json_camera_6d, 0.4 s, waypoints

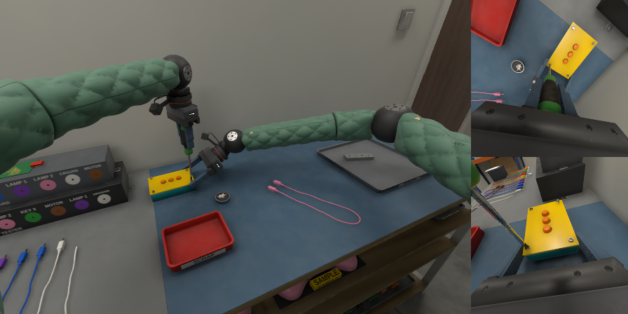R -166 69 789, -79 61 -5, -39 -45 80, 100. L -152 -46 685, 4 86 51, -67 -36 65, 29. Base. Camera 487, -4 -86 -51
{"right": {"position": [-0.166, 0.069, 0.789], "rotation": [-0.467, -0.656, -0.593, -0.391, -0.449, 0.804], "gripper": 0.100}, "left": {"position": [-0.152, -0.046, 0.685], "rotation": [-0.742, 0.365, -0.562, -0.669, -0.356, 0.653], "gripper": 0.029}, "base": [0.000, 0.000, 0.000]}

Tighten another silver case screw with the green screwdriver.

{"right": {"position": [-0.167, 0.069, 0.789], "rotation": [-0.467, -0.655, -0.594, -0.392, -0.449, 0.803], "gripper": 0.088}, "left": {"position": [-0.151, -0.041, 0.683], "rotation": [-0.988, 0.109, -0.105, -0.146, -0.497, 0.855], "gripper": 0.010}, "base": [0.000, 0.000, 0.000]}
